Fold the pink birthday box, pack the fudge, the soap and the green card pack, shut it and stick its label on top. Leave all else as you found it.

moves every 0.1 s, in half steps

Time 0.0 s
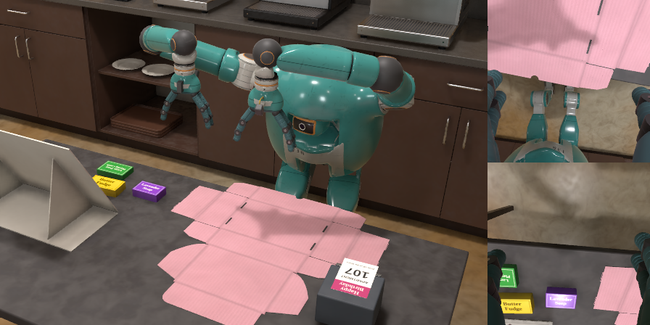C528 R460692668500600500595500470126t500425646i512574647m488574647e429653734 L514681608500600500405500530126t500575645i512426647m488426647e588635611

hold
R500494500 L500494500
R500482500e496496497 L500482500e498496498
R500468500498500500500e497484495 L500464502e497488495
R502454500e497470495 L500452502498500500500e496476499
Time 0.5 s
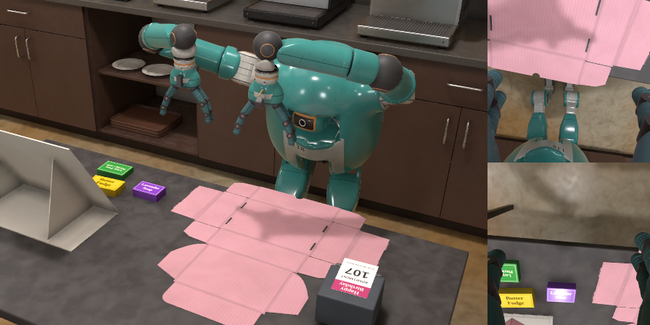C528 R460688668500600499595499469126t500425646i512574647m488574647e428651733 L514676608500600500405500530126t500575645i512426647m488426647e588634611

R502446500e499462494 L502444500498500500500e495468503
R500444500e501458496 L500444500e497464508
R500454500e502458500 L500454500e497464508
R500460500e502458502 L500458500e499466506
R500458500e502454502 L500458500e499464506
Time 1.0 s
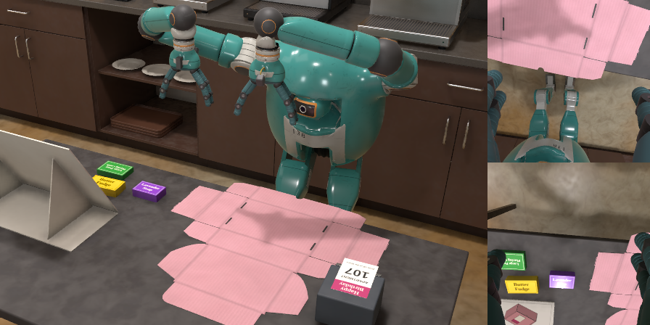C528 R460673668500600499595500469126t500425646i512574647m488574647e429640733 L515661608500600499405500530126t500575645i512426647m488426647e587624613

R500456498e503450505 L500456500e499462508
R500464498e505450505 L498466498e499466508
R500478498e505454507 L498480498e499476504
R500494500502500500500e501472504 L498496498502500500500
L500504498
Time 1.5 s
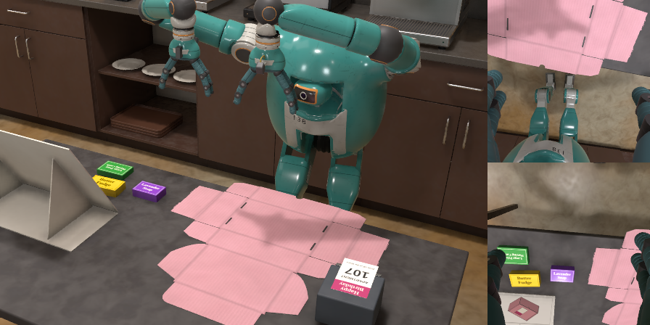C528 R460667668500600500595500469126t500425646i512574647m488574647e430628734 L514655608500600500405500530126t500575645i512426647m488426647e586617614

hold
R500498500
hold
hold
B502504496
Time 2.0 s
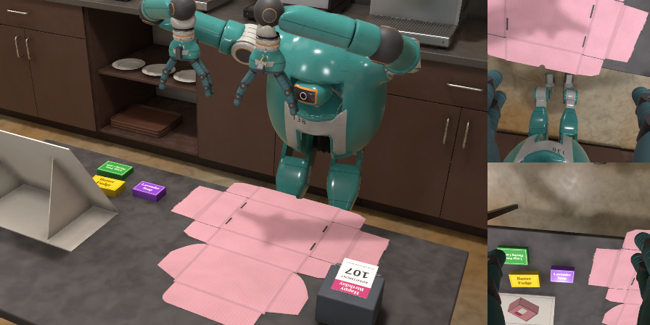C528 R460667668500600500595500469126t500425646i512574647m488574647e429629734 L514655608500600500405500531126t500575645i512426647m488426647e586617614

B505512488
B508520480
L505500497 B511526474
B513529470
B513530469
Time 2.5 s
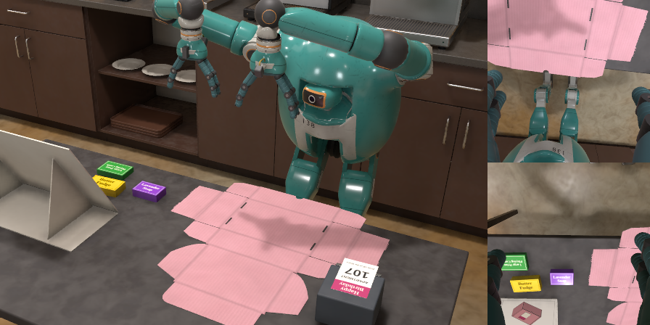C528 R466667669500600500592500461126t500425646i512574647m488574647e440629737 L515655604500600500408500539126t500575645i512426647m488426647e587617605

B512528471
B510524476
B507517482
B504509490
hold
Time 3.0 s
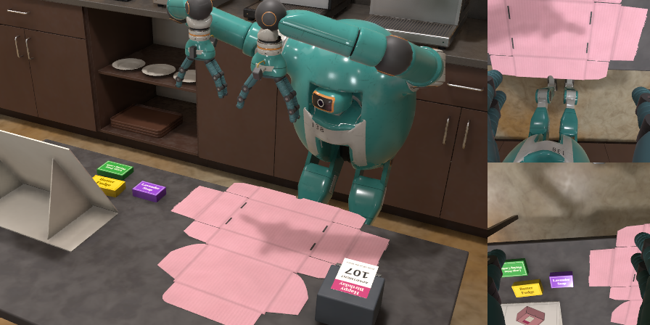C528 R471667668500600500589500455126t500425646i512574647m488574647e451629739 L515655601500600500411500545126t500575645i512426647m488426647e587617595

hold
hold
hold
hold
hold
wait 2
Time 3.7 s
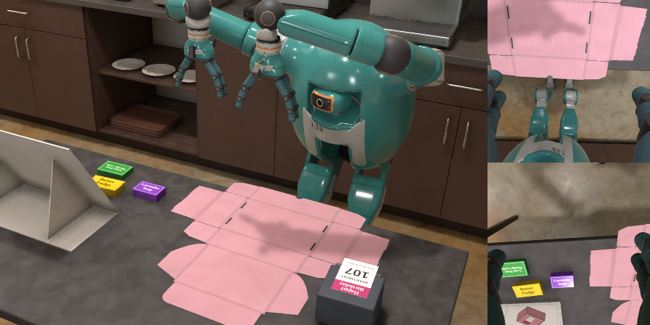C528 R470667669500600500589500455126t500425646i512574647m488574647e450629739 L515655601500600500411500545126t500575645i512426647m488426647e587617596

hold
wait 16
Rt500504500i500496500m500496500 L510512485t500496500i500504500m500504500e513498492
Rt500512500i500488500m500488500 L520528468502500502500t500488500i500512500m500512500e531500480
L533544448t500488500i500512500m500512500e547514468
Rt500510499i500490499m500490499 L543556433501500504500t500490500i500511500m500511500
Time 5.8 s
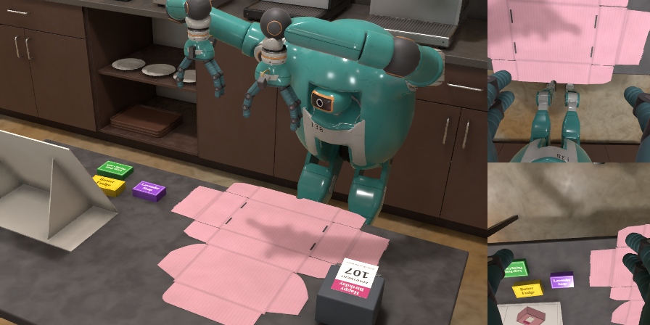C528 R470667669500600500589500455111t500435646i512563647m488563647e450629739 L519661595499600501411499545111t500565646i512437647m488437647e592618592

Rt500507500i500489500m500489500 L546560428501500504500t500493500i500511500m500511500
Rt500506500i500489500m500489500 L546560428503500505500t500495500i500511500m500511500
Rt500506500i500488500m500488500 L544562427501500504500t500495500i500511500m500511500
Rt500506500i500489498m500489498 L544560427501500504500t500494500i500511498m500511498
Rt500507500i500488493m500488493 L546560428501500504500t500492499i500511493m500511493
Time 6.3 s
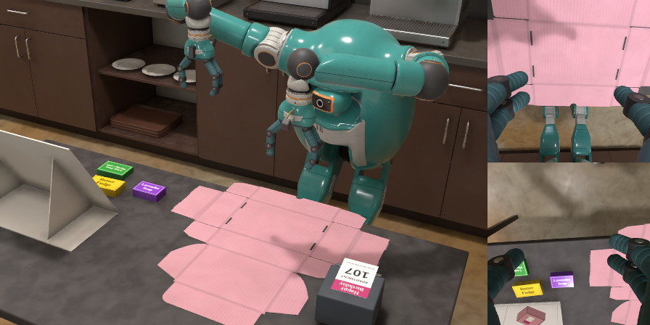C528 R470667669500600500589500455084t500446646i512546646m488546646e450629739 L531677575495600503411494545085t500555646i512453646m488453646e608629582

Rt500508500i500488487m500488487 L546560428501500504500t500491500i500512488m500512488
Rt500509498i500488487m500488487 L546562428501500504500t500491498i500512486m500512486
Rt500509494i500496493m500496493 L544560427501498504500t500491494i500504493m500504493
Rt500509491i500497496m500497496 L544560427501498504500t500491491i500503496m500503496
Rt500510487i500498498m500498498 L546560428501500504500t500490488i500502498m500502498
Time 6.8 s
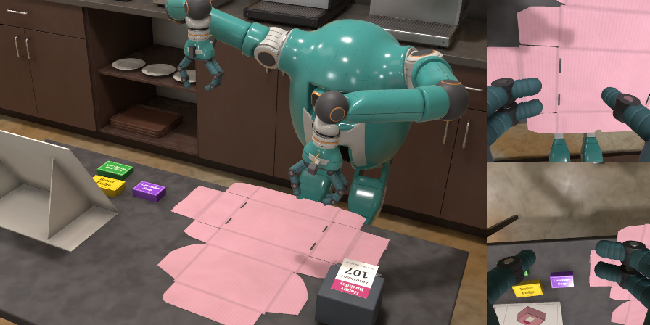C528 R470667669500600500589500455056t500460640i512532632m488532632e450629739 L543694555491599505411490544056t500540640i512468632m488468632e619639578

Rt500510493i500499499m500499499 L546562428501500504500t500490494i500501499m500501499
Rt500507500i500494498m500494498 L544558429501500504500t500493501i500505498m500505498
Rt500498501i500499500m500499500 L534546444t500503502i500501500m500501500
Rt500500496 L524532461500500502500t500501495
L513518482t500499493i500499500m500499500
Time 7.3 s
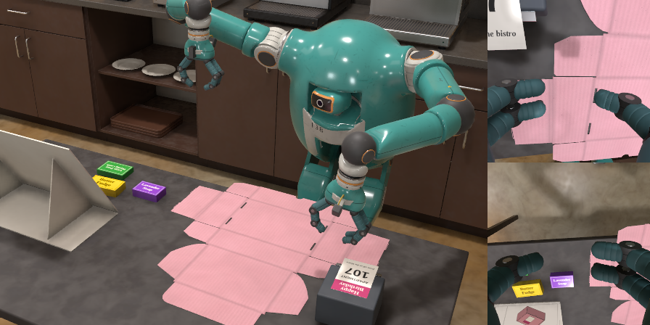C528 R470667669500600500589500455045t500467633i512529631m488529631e450629739 L554708539488599506411486544046t500534634i512471631m488471631e623647577

Rt500503499i500497499m500497499 L505506495t500497498i500503499m500503499
Rt500500499i500501500m500501500 Lt500493499i500507498m500507498
Rt500500499 Lt500501500i500501500m500501500
Lt500501499i500497501m500497501
Lt500502499
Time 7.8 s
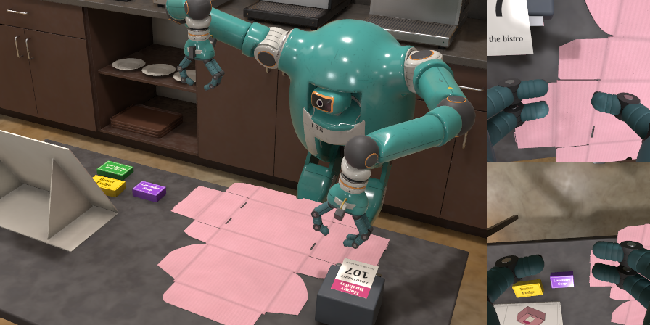C528 R470667669500600500589500455044t500469630i512529631m488529631e450629739 L554708538488599506412486545041t500530630i512473630m488473630e623648577

hold
R498500500
R494502497498496498500
R493504495497494495500
R489504494497492494500
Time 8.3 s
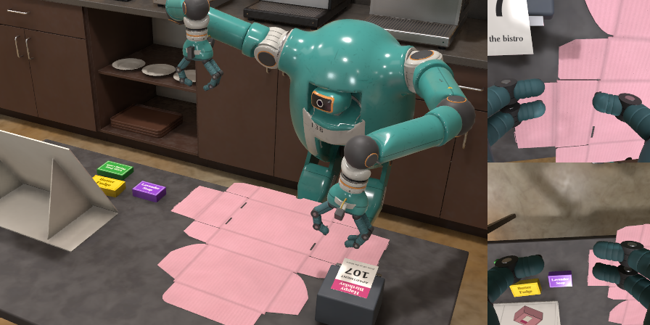C528 R470667668501600498590498457044t500469630i512530631m488530631e450630739 L554708538488599506411486544043t500531629i512471631m488471631e623648577

R485506494495488493500
R483508492493486491500
R481510489491484491500e493526505
R478512485489480490500e492530501
R476514483487476488500e492532501
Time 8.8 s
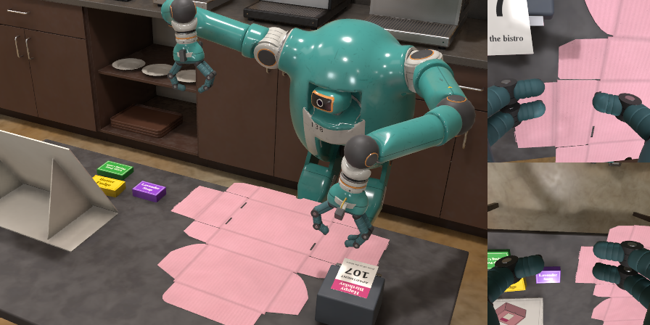C528 R465669665510599492595488471044t500469630i512530631m488530631e449635740 L554708538488599506411486544043t500531629i512471631m488471631e623647577

R474520480487474488500e492534501
R475522476485472488500e491538495
R475526472484470488500e489546490
R476530468480466487500e490546486
R477536463479462489500e490544485
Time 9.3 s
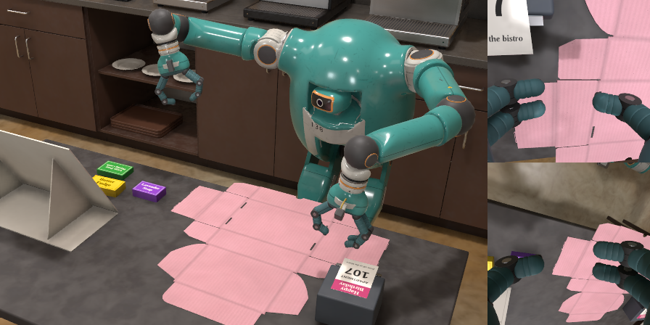C528 R459675659524596484597475497044t500469630i512530631m488530631e447646739 L554709538488599506411486544043t500531629i512471631m488471631e623647577

R482540457477460491500e489546474 Le500502500
R486542452475458491500e490548468
R491544446475456493500e491544462
R498550443475452495500e492542456
R503550436472450496500e493540447
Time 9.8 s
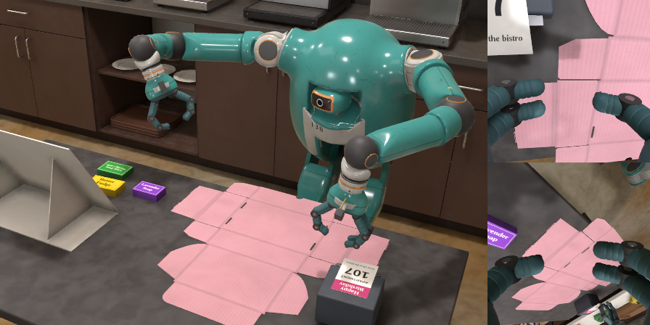C528 R455687645542588477585471545044t500469630i512530631m488530631e444658729 L554709538488599506411486544043t500531629i512471631m488471631e623648577

R509548431472450498500e496536443
R518550430471448502500e497530435
R524550427471446504500e499524431
R528546425471444506500e502516428
R532542426470442510500e505506422
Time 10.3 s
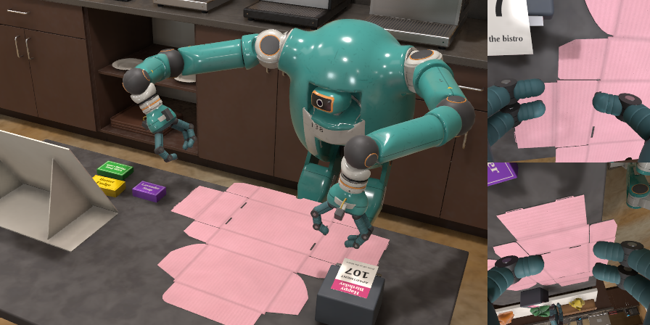C528 R460700625553582478551490585044t500469630i512530631m488530631e443665710 L554708538488599506411486544043t500531629i512471631m488471631e623648577

R534540428472442512500e509502422 L500500500
R536536430474444515500e513496423
R535534434474444515500e514490423
R531526436476444517500e516480426
R528524441477444521500e518474426
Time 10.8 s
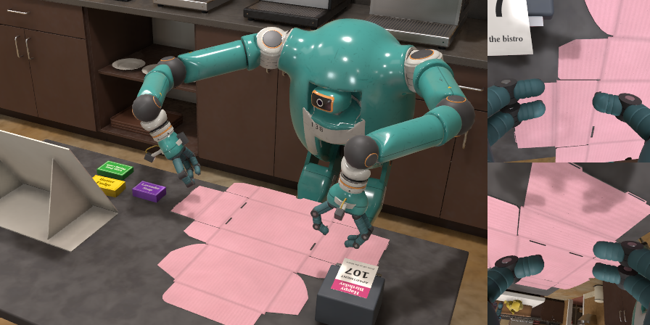C528 R469710606552585487499516599044t500469630i512530631m488530631e447664688 L554709538488599506411486544043t500531629i512471631m488471631e623648577

R524518445479444521500e523474433
R517512450481446522500e525470437
R512508453481450524500e524466443
R508502455483452524500e525464449
R503496460487456522500e525464453
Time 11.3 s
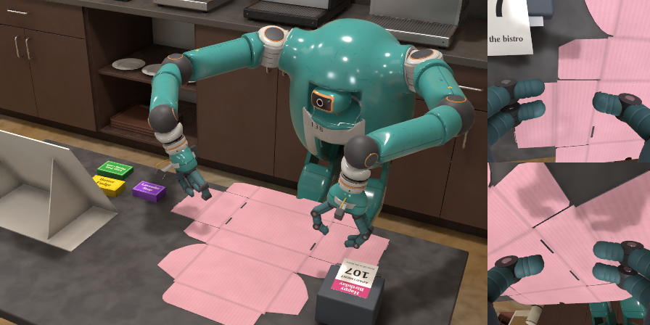C528 R474713593537592493449527582044t500469630i512530631m488530631e454655671 L554708538488599506411486544043t500531629i512471631m488471631e623647577

R499494464489458523500e526466459
R494490467489462523500e523466465
R492486471489466521500e520468470
R491490475494470517500e522472475
R491484477494476515500e519472478
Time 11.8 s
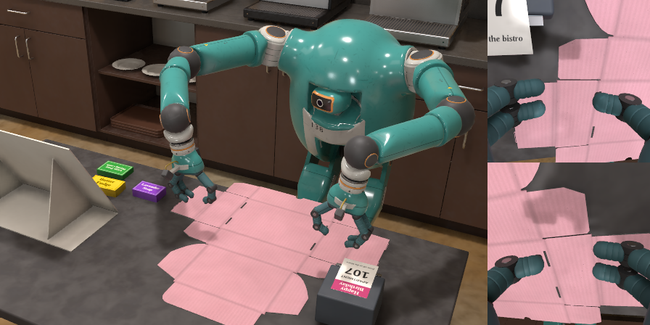C528 R472711584521598494420520556044t500469630i512530631m488530631e460646661 L554708538488599506411486544043t500531629i512471631m488471631e623648577

R492488483496480514500e516476484
R492490487496484512500
R495492489497488508500
R497496494
R498498498500498502500
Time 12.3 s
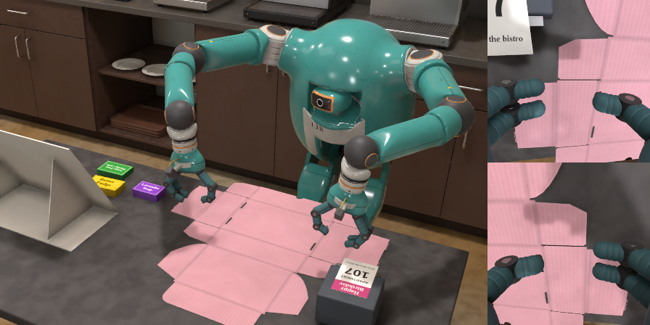C528 R470709580513599494412514545044t500469630i512530631m488530631e463643658 L554708538488599506411486544043t500531629i512471631m488471631e623648577

hold
hold
R500518502 L498518500
R500538502 L496538499
R500554502 L496554501
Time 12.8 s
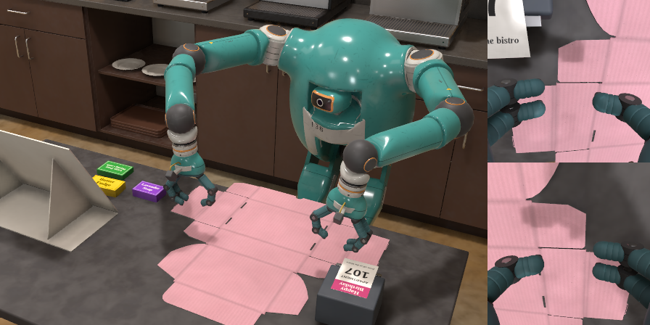C528 R470712581513599494411514544044t500469630i512530631m488530631e463645658 L554712538488599506411486544043t500531629i512471631m488471631e623650577

R500558502500502500500 L496558501500502500500
R500556502 L496556501
R500548502 L496548499
R500538502 L498538500
R500534502 L500534500
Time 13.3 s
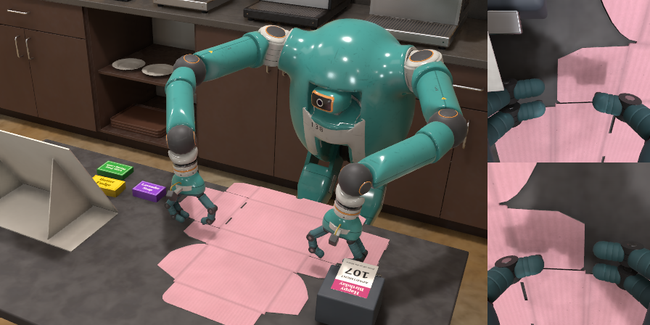C528 R470726581513599494412514545044t500469630i512530631m488530631e463652657 L553726538488599507412486545043t500531629i512471631m488471631e620657578

R500524500 L500526500
R502520500 L500518500
R502518500 L500516500
R502522500 L500516498
L498510498
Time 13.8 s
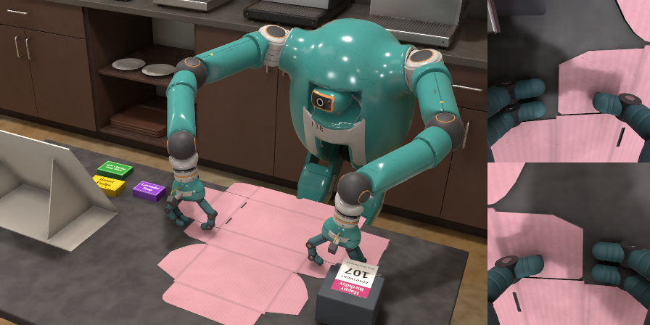C528 R470729581511599493412513546043t500469630i512529629m488529629e464654657 L553731539488599506412486545043t500531629i512471630m488471630e620659578

hold
Ri500502503m500502503
Li500498501m500498501
Ri500503504m500503504
R506514499 L494504501
R508510497i500503504m500503504 L487500504i500498501
R509508495 L483500506i500498501m500498501
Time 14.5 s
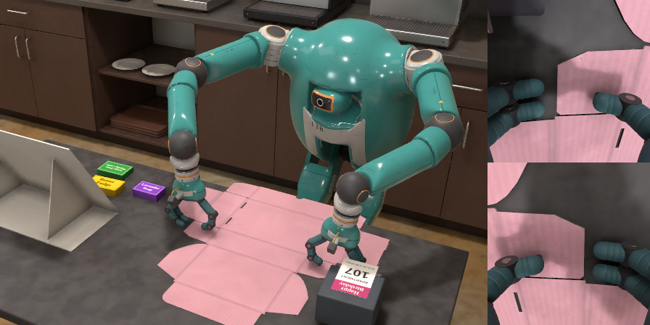C528 R470729581511599494412512546045t500469630i512530630m488530630e464654656 L552731539488599506412487545044t500531629i512470630m488470630e619659578

R511504495i500502503m500502503 L483502508m500499501
R513506494m500501503 L485502508
R517508492 L485502508i500500501
R519508493i500500501m500499501 L483502508m500500501
R519508493i500499501 L483502508
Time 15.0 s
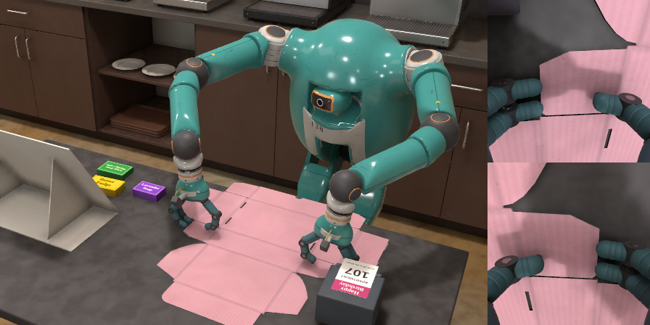C528 R473728579511599494412513546047t500469630i512533632m488533632e465653655 L549731541488599506412487545046t500531629i512468631m488468631e617659578

R521510491m500498500 L487498506i500502500m500502501
R523508491i500495500m500496500e507498491 L489494507
R521504493i500493499m500493499 L489486505i500505499m500505499
R519500495i500491499m500491499 L487480506i500507499m500507499
R515492494i500490498m500490498 L483472508i500508498m500509498
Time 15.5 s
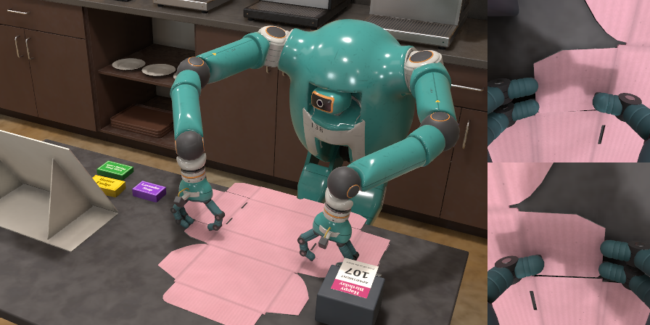C528 R474728579511599494412512546051t500469630i512536633m488536633e466652654 L548728541489599506412488545049t500531630i512464632m488464633e617658578

R515484494i500489498m500489498 L483468510i500510497m500510497
R517474492i500487497m500488497 L478464513503502505500i500511497m500511497
R521468491i500486496m500487496 L474462517503502506500i500512496m500512496
R526466487497498495500i500486496m500486496 L465464519505502511500i500512496m500513496
R532466484497498494500i500485495m500485495 L459470523508502515500i500512497m500513497
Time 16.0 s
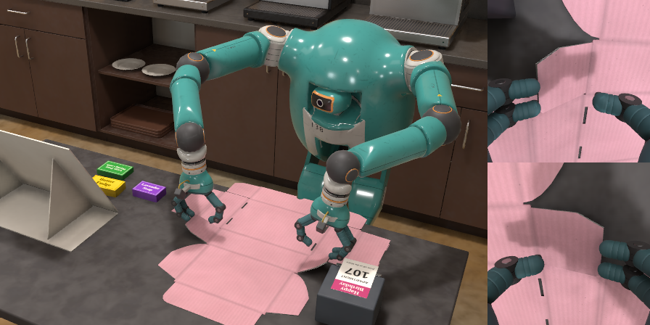C528 R475721578511599494412513546049t500469630i512535632m488535632e466649655 L545718542486599507412485545046t500531629i512468630m488467630e617654578

R539466481495498489500i500484495 L452478526510502517500i500511498m500512498
R548472476494498485500m500485496 L450488527512502518500
R554482475493498481500i500486497 L452500526511500520500i500503502m500504502
R554490475491498481500i500491499 L459508521511500522500t500498500i500501503m500502503
R544488476491500481500i500497500m500499501 L465514517511500522500i500498504m500498504
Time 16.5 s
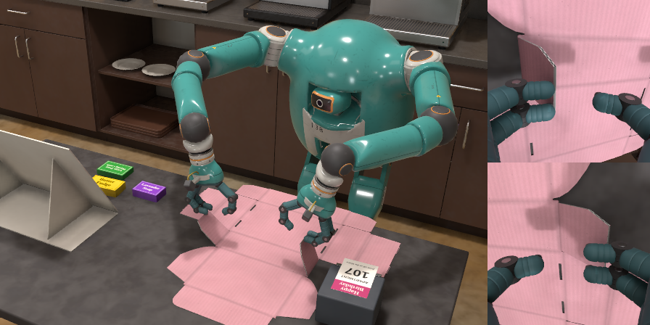C528 R485714573523597488414526544035t500469629i512520627m488520627e466647654 L533714548470594515416467543033t500530630i512479628m488480627e615655578

R539488479489500478500t500503500i500504503m500505503 L470516516509500519500t500495500m500498503
R534506485489500480500i500507503m500507503 L472520514508500515500i500497502m500497503
R528518486490500483500t500505500i500504503m500503502 L474524513506500513500t500494500i500500501m500500502
R528524486492500485500t500504500 L476530513503500506500t500497499i500501500m500501500
R528524486494500487500t500506500i500497501m500496501 L481534509500500498500t500495498i500504499m500504499
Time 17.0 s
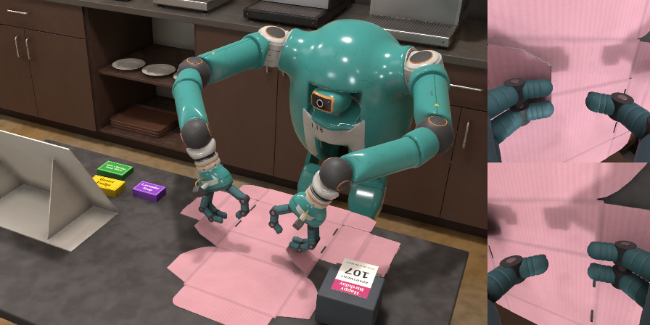C528 R495715568539590480420544541035t500473630i512524631m488525630e467653654 L526719553459589521421454541028t500524629i512478631m488479631e614662579

R524528489t500504499i500498499m500498499 L485534506497500494500t500492496i500508497m500507497
R517534492502500502500t500503500i500497500m500497500 L489534507493500491500t500492496i500508497m500507497
R513536494505500509500t500503500i500496500m500496500 L494534503493500489500t500490496i500509497m500509497
R511534493505500511500i500495500m500495500 L498530502495500491500t500493498
R506532497505500511500t500503500i500495500m500495500 L500518500t500494499i500506499m500506499
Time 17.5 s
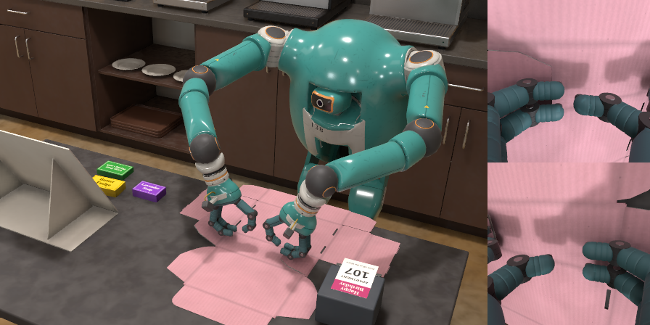C528 R500723566537591481419542542024t500479629i512519631m488519631e471657650 L523727553466592517418462543006t500512624i512489626m488490626e608664581

R502530498505500509500t500503500i500495500m500495500 L502510500t500496500i500504500m500504500
R498520498t500503500 L504488501504500503500t500505505i500494505m500494505
R496504501t500503500 L508460497505500507500t500509505i500489506m500488506
R494482503498500498500t500500499i500499500 L515438490i500491504m500488505
R489456505497500494500t500501499i500499500m500499500 L522434489m500495501
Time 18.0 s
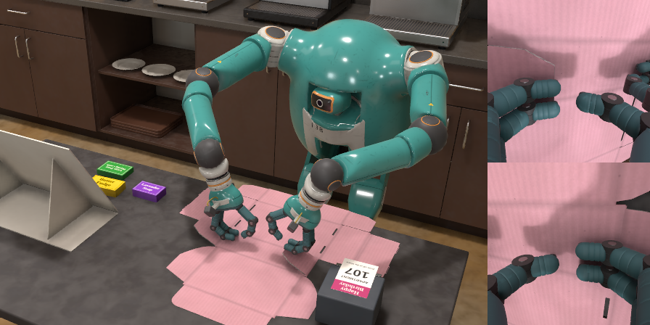C528 R499726566534593483418538543015t500482629i512514630m488514630e472657649 L525720552464591518419460542016t500517629i512483631m488483631e611661579

R485438508m500500499 L527436492500500498500t500510502i500491500m500491500
R478436511t500498500i500504500m500503500 L535442495497500494500t500514501i500488499m500489499
R476438517t500489501i500514500m500514500e479458517 L555454512495500489500
R474442527503500505500t500486502i500516500m500515501 L575468530494500487500t500506500
R477454549505500511500 L587486546492500485500
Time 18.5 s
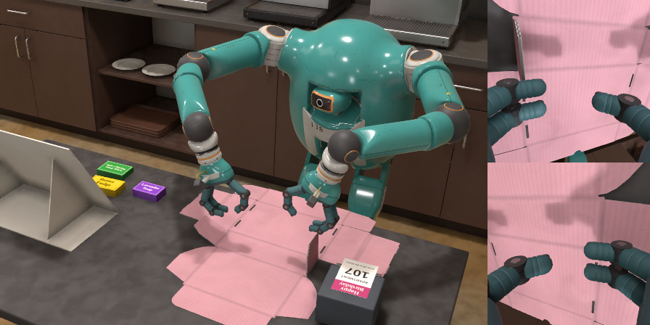C528 R494710569535592482418540542028t500476630i512521630m488521630e466647654 L536707553469594516417465543041t500530630i512472631m488472631e624651577

R482468576506500513500t500495501 L589502557492500483500
R487482595508500515500i500502500 L584516564494500485500t500500499e576480504
R492498604510500515500 L580528567496502487500e575486510
R502516605508500513500t500500499 L577538569497502490500e569496513
R510526604507500511500 L575540571497500492500e567498515
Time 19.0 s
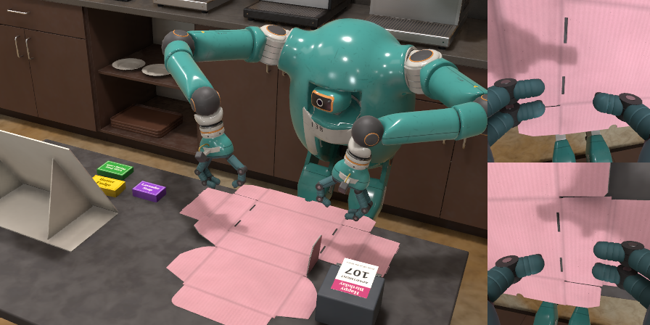C528 R490705593522597487414525545044t500469631i512530630m488529631e454637672 L559710569481598509413479545043t500531629i512471631m488470631e646647579

R514540605507498507500 L575544573499500492500e562500517
R514540603505498507500 L569542568499500494500
R515538601505500507500 L554544552499500494500
R515542599505500507500 L535552537
R510546576503500505500 L514546518500500498500
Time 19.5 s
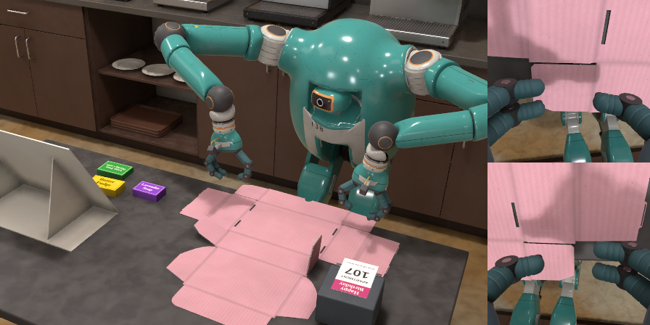C528 R494716623513599492412516545044t500469630i512530630m488529631e447637687 L578723586487599507412485545044t500531629i512471631m488470631e659649583

R508548547504500503500 L501538504
R505548523 L498524500
R503540506
R502522500
hold
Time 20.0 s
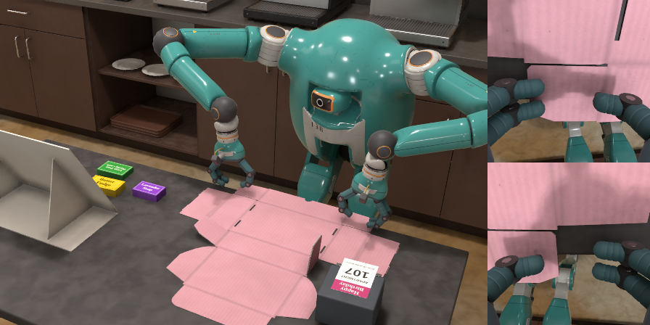C528 R495727630512599494412514546044t500469630i512530630m488529631e446642689 L578729587488599507412486545044t500531629i512471631m488470631e658652583

hold
R507502495 L506502497
R511504493 L513506494498502500500
R513504492 L515508492
R513504492e507498481 L515508492
